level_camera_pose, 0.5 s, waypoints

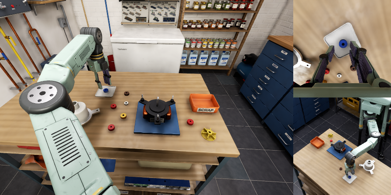R -234 412 603, 0 100 0, 54 0 84, 42. Base. Camera 474, 0 65 76, 100 0 0
R441603401500600500554500584042 B500500500

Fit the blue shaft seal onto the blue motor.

R442612402500600500556500583042
